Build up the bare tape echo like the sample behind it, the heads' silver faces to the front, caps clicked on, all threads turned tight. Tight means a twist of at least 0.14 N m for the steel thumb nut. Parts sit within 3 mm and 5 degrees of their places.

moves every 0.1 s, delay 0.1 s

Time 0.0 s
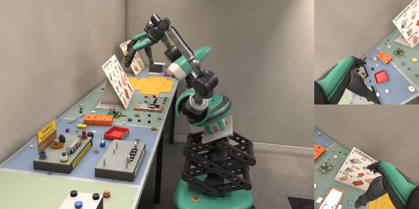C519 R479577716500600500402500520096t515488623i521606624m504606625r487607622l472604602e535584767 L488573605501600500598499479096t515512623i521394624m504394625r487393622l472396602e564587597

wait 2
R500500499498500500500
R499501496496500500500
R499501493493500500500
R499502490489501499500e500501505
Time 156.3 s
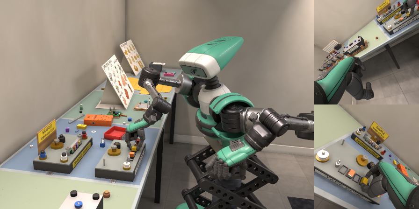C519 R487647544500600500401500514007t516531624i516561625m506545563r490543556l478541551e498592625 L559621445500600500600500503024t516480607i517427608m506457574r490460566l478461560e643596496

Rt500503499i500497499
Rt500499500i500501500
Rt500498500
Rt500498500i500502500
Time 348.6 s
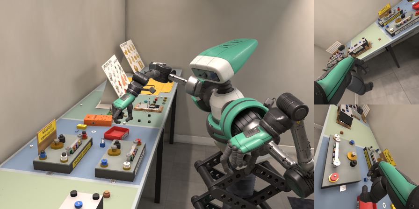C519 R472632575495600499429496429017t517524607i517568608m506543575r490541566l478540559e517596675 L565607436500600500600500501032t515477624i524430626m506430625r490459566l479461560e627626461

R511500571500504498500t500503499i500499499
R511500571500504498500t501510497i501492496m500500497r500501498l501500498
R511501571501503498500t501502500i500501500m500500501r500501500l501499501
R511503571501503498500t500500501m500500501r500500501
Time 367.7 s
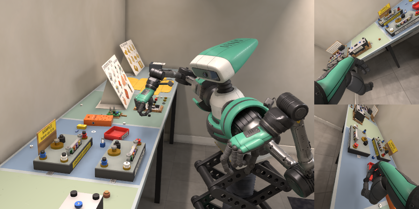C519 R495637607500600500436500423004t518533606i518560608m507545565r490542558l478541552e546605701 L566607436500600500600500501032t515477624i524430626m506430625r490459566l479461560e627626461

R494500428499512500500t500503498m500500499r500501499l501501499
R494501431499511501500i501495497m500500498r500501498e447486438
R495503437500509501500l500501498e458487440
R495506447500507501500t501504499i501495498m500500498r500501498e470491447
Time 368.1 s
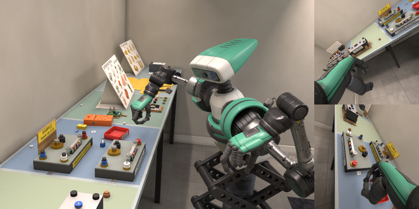C519 R492636578501600500425500434004t518533606i518560607m507545565r490542558l479541553e520600680 L565607436500600500600500501032t515477624i524430626m506430625r490459566l479461560e627626461

R496511461500505500500e480498460
R497513476499503500500
R498513488
R498508496499501501500t500503499i500496499
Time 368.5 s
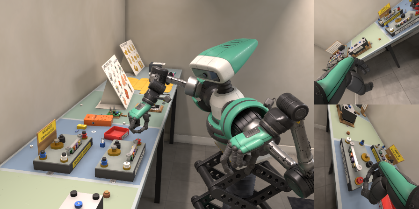C519 R490640561501600500420501440004t518533606i519559607m507545563r490543556l478542551e510598663 L566607436500600500600500501032t515477624i524430626m506430625r490459566l479461560e627626461

R500504499t500502499i500497499m500500502r500499502l500499501
R501502500m500500503l501499502
Rm500499504r500499503l501499503
hold
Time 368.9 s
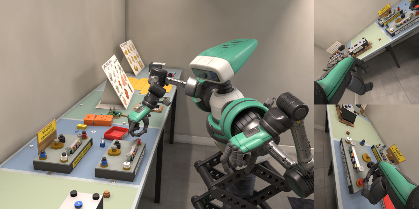C519 R490642560500600499420499440004t518533606i518559608m507545565r490542558l478541552e510599661 L566607436500600500600500501032t515477624i524430626m506430625r490459566l479461560e627626461

hold
R500499501
hold
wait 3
R500501500499500501500
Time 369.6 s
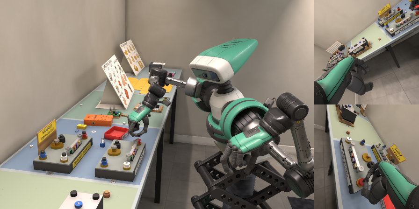C519 R490642560500600499420499440004t518533606i518559608m507544567r490542560l479541554e510599662 L566607436500600500600500501032t515477624i524430626m506430625r490459566l479461560e627626461

R499501500498500502500
R499502501497500503500
R499501501496500503500
R500502501496500503500
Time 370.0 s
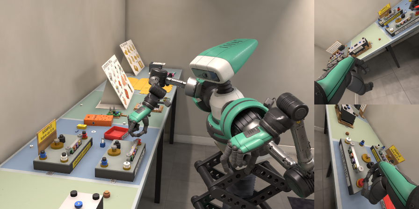C519 R490643560497600496420495440004t518533606i518559608m507544567r490542560l479541554e510600663 L565607436500600500600500501032t515477624i524430626m506430625r490459566l479461560e627626461

R500502500496500503500
R500502500
R500502500
R500503501
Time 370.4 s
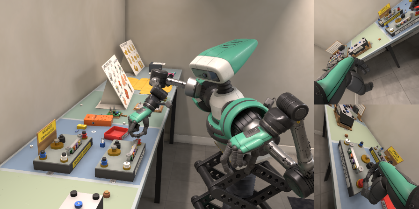C519 R489643560494599492420490441004t518533606i518559608m507544567r490542560l479541554e511601665 L566607436500600500600500501032t515477624i524430626m506430625r490459566l479461560e627626461

R500504501
R500504500
R500503500
R500502500
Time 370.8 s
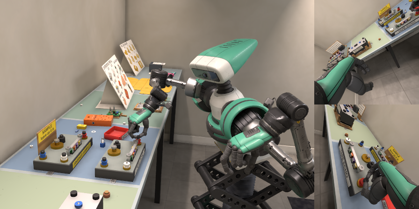C519 R489645560494599492420490441004t518533606i518559608m507544567r490542560l479541554e511602665 L566607436500600500600500501032t515477624i524430626m506430625r490459566l479461560e627626461

hold
hold
hold
R500501500t499501500i500498499
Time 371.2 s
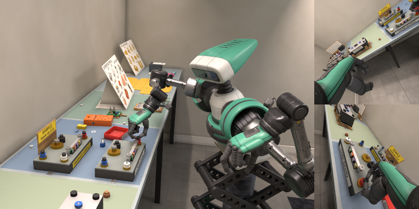C519 R489645560494599492420490441004t518533606i518559608m507544567r490542560l479541554e511602665 L566607436500600500600500501032t515477624i524430626m506430625r490459566l479461560e627626461

R500502500t499500500i500499500
Rt500499500i500501500
R500500500t501498500i500502500
R500496500t501497501i500503500
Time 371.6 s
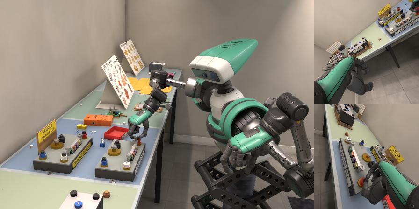C519 R489646560494599492420490441005t518532607i518560608m507544567r490542560l479541554e511603665 L566607436500600500600500501032t515477624i524430626m506430625r490459566l479461560e627626461

R499493499t500496501i499503500
R496491497504500497500t499494501i499507500m500500503r500500502l500500502
R494492494508500494500t499496500m500500505
R492495492507500494500t499498499m500500505l500500503
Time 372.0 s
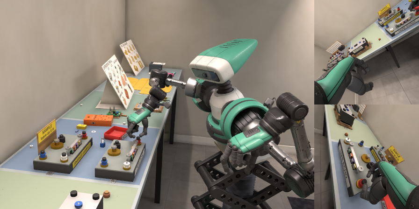C519 R488643560496600495420494441013t518527608i517566608m507543569r490542561l479541555e510602664 L566607436500600500600500501032t515477624i524430626m506430625r490459566l479461560e627626461

R492499492m500500504r500500502e497493489
R495502496i500500499e499498495
R498503499r500500502l500500501e500500499
R500507500r500500502l500499501
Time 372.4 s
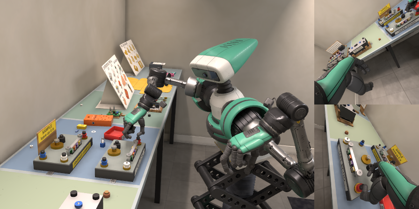C519 R486643557500600500420500440015t517526607i517568608m507543574r490542563l479541557e508599658 L565607436500600500600500501032t515477624i524430626m506430625r490459566l479461560e627626461

R500509500
R500511500r500499501l500499501
R500514500r500499501
R499515500t501499502l501500501
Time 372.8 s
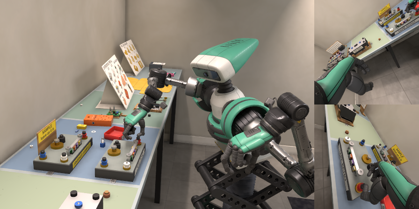C519 R486644557500600499420500440014t516527604i517568607m507543574r490541565l478539559e508600658 L566606436500600500600500501032t515477624i524430626m506430625r490459566l479461560e627626461

R499516500r500499501l501500501
Rt502498504
Rt502497505
Rt503497506
R497514499t503496507
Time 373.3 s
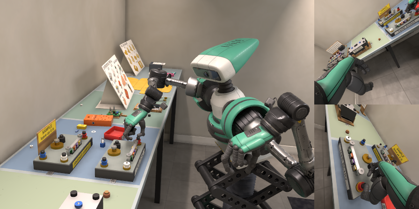C519 R487645557500600499420500440013t516528603i517568607m507543574r490540566l479539560e508600659 L566606437500600500600500501032t515477624i524430626m506430625r490459566l479461560e628626461

hold
Rt503495507
Rt503495507
R498513499
R498510500t504495507
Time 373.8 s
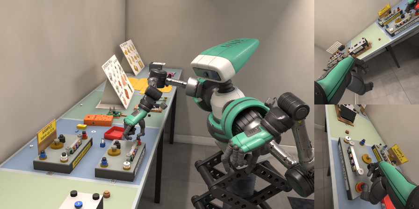C519 R486645557500600499420500440014t516527604i517568607m507543574r490540566l479539560e508600658 L566606437500600500600500501032t515477624i524430626m506430625r490459566l479461560e627626461

R499505500t504495507
R499499500
R500494501
R501489505
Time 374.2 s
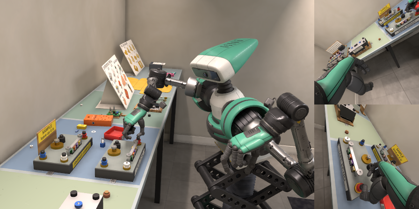C519 R486644557501600500420501440015t518526608i517568607m507543574r490540566l479539560e508600658 L566607436500600500600500501032t515477624i524430626m506430625r490459566l479461560e627626461

R502485512
R502485521t498502497
R502490532t497504495e513496530
R502494542e519499540
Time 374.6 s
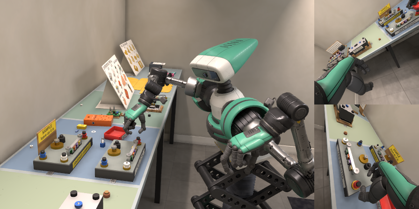C519 R486639562500600500420500440019t520522611i517568607m507543574r490540566l479539560e510599662 L566606436500600500600500501032t515477624i524430626m506430625r490459566l479461560e627626461

R503497552e527503549
R503499560
R504500565
R505501568
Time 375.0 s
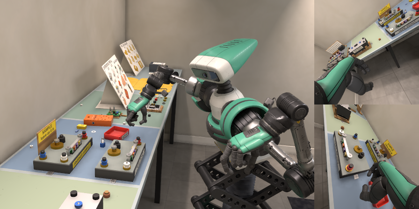C519 R488637581500600499420499441015t517526607i517568607m507543574r490540566l479539560e521600681 L565607436500600500600500501032t515477624i524430626m506430625r490459566l479461560e627626461

R505501570
R505501570
R505500570
R506500570
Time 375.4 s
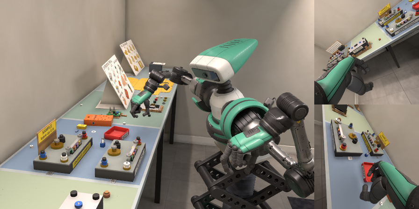C519 R490637608499600499420499441015t517526606i517568607m507543574r490540566l479539560e544605700 L566607436500600500600500501032t515477624i524430626m506430625r490459566l479461560e627626461

R507500570
R507501570e565513512
R508502570
R508504568
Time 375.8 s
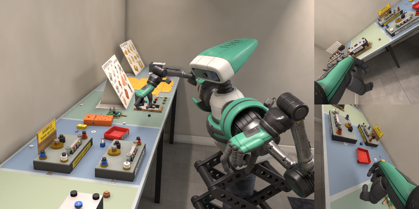C519 R493637636500600499420499441015t517526606i517568607m507543574r490540566l479539560e572609708 L566607436500600500600500501032t515477624i524430626m506430625r490459566l479461560e627626461

R509509565
R508514560e538510495
R508521551
R506527539
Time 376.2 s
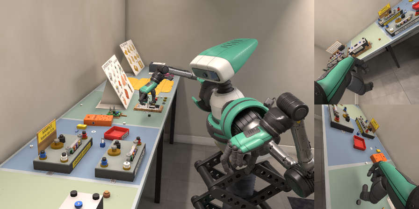C519 R497641662500600499420499441015t517526606i517568607m507543574r490540566l479539560e592613706 L566607436500600500600500501032t515477624i524430626m506430625r490459566l479461560e627626461

R504529526
R502526514
R501519506
R501511502
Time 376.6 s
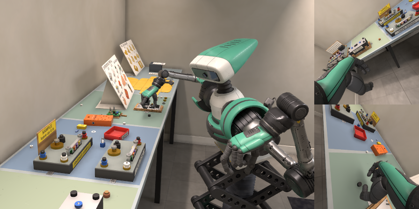C519 R499651674500600499420500441015t517526606i517568607m507543574r490540566l479539560e599615704 L566607436500600500600500501032t515477624i524430626m506430625r490459566l479461560e627626461

R501505500
hold
hold
R500500500
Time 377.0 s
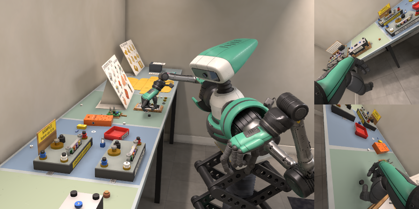C519 R499654674500600500420500441015t517526606i517568607m507543574r490540566l479539560e600614704 L566607436500600500600500501032t515477624i524430626m506430625r490459566l479461560e627626461

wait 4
R499506500
R499512501e500502500
R499517501e500503500
R499517501e501502500
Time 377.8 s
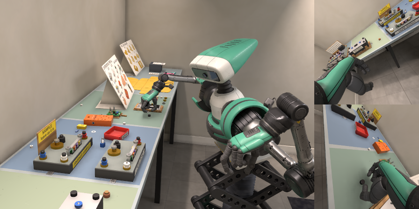C519 R499657674500600500420500441015t517526606i517568607m507543574r490540566l479539560e599615704 L566607436500600500600500501032t515477624i524430626m506430625r490459566l479461560e627626461

R500516500e500501500 Le498502499
R500513500
R501508499
hold
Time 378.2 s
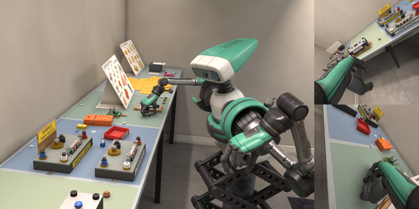C519 R499663675500600500420500441015t517526606i517568607m507543574r490540566l479539560e599615704 L566607436500600500600500501032t515477624i524430626m506430625r490459566l479461560e627627461

R500503500i500499501
R500503500t500503499i500497499m500500498r500500498l500500498
Rt501504499i501496499m500500497r500500497
Rt501505499i501496499m500500497l501500497
Rm500500497r500500497
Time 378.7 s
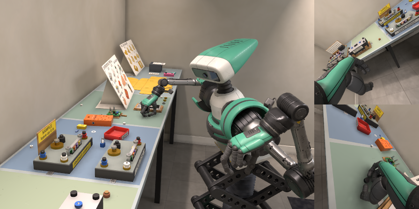C519 R499663674500600500420500441012t517527605i518565606m507543572r490540564l479539558e600615704 L566607436500600500600500501032t515477624i524430626m506430625r490459566l479461560e627626461

R500496500i500498500m500500497r500500497l501500497
R500486499i500498501m500500497
R499475496t500502500i500498500m500500497r500500497l500500498
R498467492t500503500i500497500m500500497r500500497l500500498
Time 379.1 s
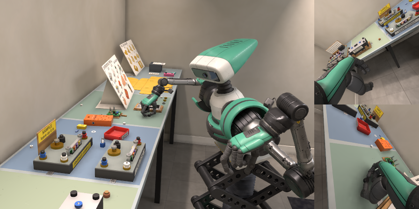C519 R499661674500600500420500441007t518531605i518563606m507544568r491540561l479539555e599615704 L565607436500600500600500501032t515477624i524430626m506430625r490459566l479461560e627626461

R496464484t500503502i500498502m499500507r499500506l500500505
R495463473t500503501i500497502e483499505
R493466461t500503501i500497502l500500505e475499506
R493471454t500503500i501495500
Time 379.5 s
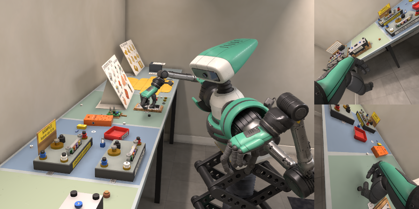C519 R497648668500600500420500441003t518534606i518560608m506543572r490540564l479539558e595614705 L566607436500600500600500501032t515477624i524430626m506430625r490459566l479461560e627626461

R496486468i501495500
R498494487t500502500i501495500
Rt499502500i500495500
Rt500502500
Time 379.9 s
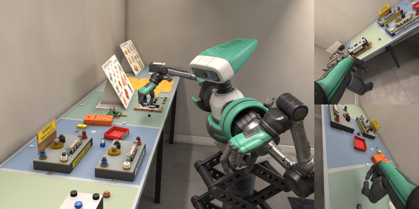C519 R495640656500600500420500441000t518537606i519555608m506543574r490540566l479539559e587613707 L565607436500600500600500501032t515477624i524430626m506430625r490459566l479461560e627626461

R500500500t500503500
Rt500504500
Rt500504500
Rt500500499i500498499
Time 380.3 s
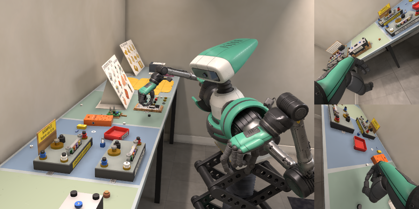C519 R495640656500600500420500441000t518539607i519552608m506543574r490540566l479539559e587613707 L565607436500600500600500501032t515477624i524430626m506430625r490459566l479461560e627626461

Rt501501499i501496498m500500498r500500498l500500499
R501497502i501497498l500500498
R501491506t500496501i500504499m500500499r500500499l500500499
R502487512t499490501i498513500m500500501r500500501l500500501
R504489519t500487501i498516500m500500502
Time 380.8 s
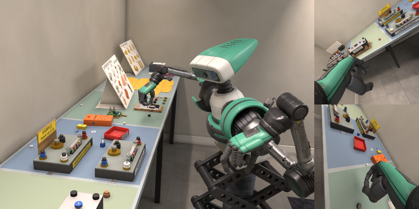C519 R496639657500600500420500441000t518539606i520552608m506543572r490540564l478539558e587613707 L565607436500600500600500501032t515477624i524430626m506430625r490459566l479461560e627626461

R506497526t500489501
R506507532i499506500
R506519532t499498499l501500500
R505529526e517507495
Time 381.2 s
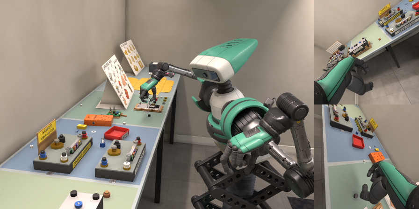C519 R498637666500600500420500441014t518526608i518567608m506543574r490540566l478539559e592614706 L566607436500600500600500501032t515477624i524430626m506430625r490459566l479461560e627626461

R504534518t500500499e515506496
R502532510e510505497
R501524505
R501517502
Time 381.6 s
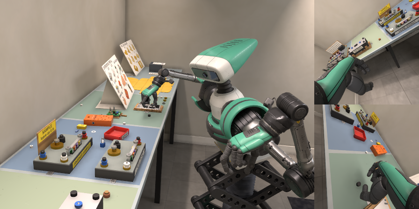C519 R499649674500600500420500441015t517526607i517568608m506543574r490540566l479539559e599616704 L565606436500600500600500501032t515477624i524430626m506430625r490459566l479461560e627626461

R500507500
hold
hold
hold
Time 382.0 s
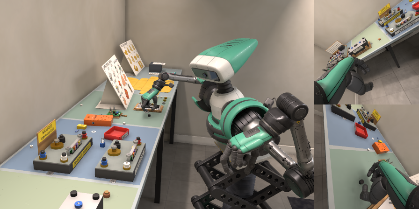C519 R499654675500600500420500441015t517526607i517568608m506543574r490540566l479539559e600616704 L565607436500600500600500501032t515477624i524430626m506430625r490459566l479461560e627626461

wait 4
R499506500
R498512500
R498517500
R499518500
